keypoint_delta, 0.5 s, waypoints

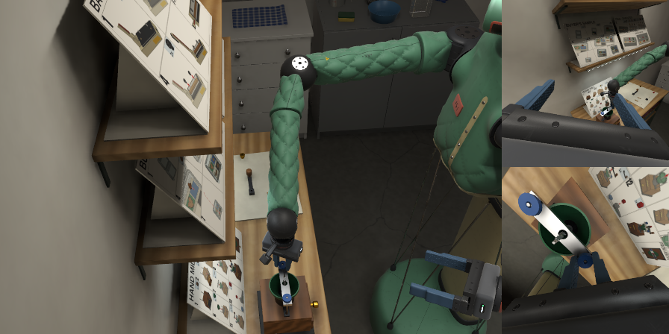R 31 1291 831, 0 100 0, -92 0 40, 26. L 284 812 496, -87 16 47, 49 35 80, 110. Base. Camera 1495, -4 72 70, 100 5 0

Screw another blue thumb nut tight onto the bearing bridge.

R500500500467500500534500500 L500500500500500501500500501 B500500500
